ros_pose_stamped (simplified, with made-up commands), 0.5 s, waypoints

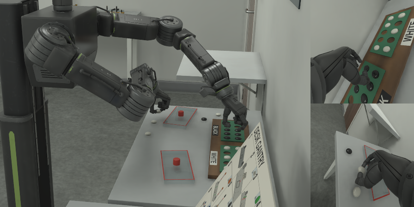R 341 226 803, 0 0 -100, 64 76 0, 8, tips 15 24 90, 15 53 91, 6 37 55, -8 33 51, -18 33 45. L 631 42 833, 1 0 -100, -87 49 -1, 17, tips 14 -19 91, 14 -60 92, 6 -36 62, -9 -34 54, -18 -33 49. Base. Camera 588 -1481 1456, -14 93 -33, 99 16 1
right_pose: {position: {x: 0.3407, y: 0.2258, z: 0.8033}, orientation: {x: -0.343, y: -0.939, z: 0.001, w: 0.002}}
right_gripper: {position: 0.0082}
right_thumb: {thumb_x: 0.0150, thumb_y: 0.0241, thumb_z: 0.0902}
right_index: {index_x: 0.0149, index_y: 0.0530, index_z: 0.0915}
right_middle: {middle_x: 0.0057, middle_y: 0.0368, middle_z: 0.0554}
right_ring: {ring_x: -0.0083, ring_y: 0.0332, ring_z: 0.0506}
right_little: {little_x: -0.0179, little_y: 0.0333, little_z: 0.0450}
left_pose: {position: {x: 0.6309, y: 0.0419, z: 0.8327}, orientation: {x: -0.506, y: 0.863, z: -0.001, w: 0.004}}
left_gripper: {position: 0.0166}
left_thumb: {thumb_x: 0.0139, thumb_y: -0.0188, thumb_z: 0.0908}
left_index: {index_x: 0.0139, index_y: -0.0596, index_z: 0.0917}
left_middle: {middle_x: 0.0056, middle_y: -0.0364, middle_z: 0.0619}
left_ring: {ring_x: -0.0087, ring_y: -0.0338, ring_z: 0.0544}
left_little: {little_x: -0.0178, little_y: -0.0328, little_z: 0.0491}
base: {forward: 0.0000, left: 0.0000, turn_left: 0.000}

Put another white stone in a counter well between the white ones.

right_pose: {position: {x: 0.4251, y: 0.1354, z: 0.8320}, orientation: {x: -0.403, y: -0.915, z: 0.002, w: 0.002}}
right_gripper: {position: 0.0000}
right_thumb: {thumb_x: 0.0154, thumb_y: 0.0298, thumb_z: 0.0878}
right_index: {index_x: 0.0160, index_y: 0.0464, index_z: 0.0888}
right_middle: {middle_x: 0.0057, middle_y: 0.0378, middle_z: 0.0532}
right_ring: {ring_x: -0.0083, ring_y: 0.0337, ring_z: 0.0484}
right_little: {little_x: -0.0179, little_y: 0.0343, little_z: 0.0438}
left_pose: {position: {x: 0.6007, y: 0.1679, z: 0.8327}, orientation: {x: -0.505, y: 0.863, z: 0.002, w: 0.001}}
left_gripper: {position: 0.0164}
left_thumb: {thumb_x: 0.0145, thumb_y: -0.0189, thumb_z: 0.0908}
left_index: {index_x: 0.0137, index_y: -0.0597, index_z: 0.0916}
left_middle: {middle_x: 0.0056, middle_y: -0.0367, middle_z: 0.0615}
left_ring: {ring_x: -0.0087, ring_y: -0.0339, ring_z: 0.0551}
left_little: {little_x: -0.0176, little_y: -0.0333, little_z: 0.0489}
